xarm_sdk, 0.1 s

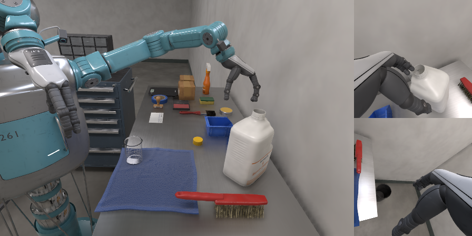R 408 41 1255, 0 0 -100, 100 0 0, 96, tips 15 -12 123, 21 106 124, 4 106 125. L 547 547 1210, 23 -25 -94, -63 -77 6, 83, tips 15 2 124, 21 -96 125, 4 -96 125. Camera 827 -55 1456, -61 64 -47, 71 70 3
right.set_servo_cartesian([407.7, 41.4, 1254.9, 179.9, 0.0, 90.0])
right.set_gripper_position(850)
right.move_thumb(15.0, -12.0, 123.1)
right.move_index(21.2, 105.6, 124.3)
right.move_middle(4.0, 106.3, 125.3)
left.set_servo_cartesian([546.8, 546.9, 1210.3, 176.5, -19.6, -38.0])
left.set_gripper_position(736)
left.move_thumb(14.8, 2.3, 124.2)
left.move_index(21.2, -95.9, 125.3)
left.move_middle(4.0, -95.7, 125.2)

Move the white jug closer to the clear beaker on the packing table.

right.set_servo_cartesian([407.8, 41.2, 1254.9, 180.0, 0.0, 90.0])
left.set_servo_cartesian([582.1, 572.3, 1209.9, 178.7, -16.2, -32.1])
left.move_thumb(14.9, 3.0, 124.2)
left.move_index(21.2, -96.1, 125.2)
left.move_middle(4.1, -95.4, 125.1)
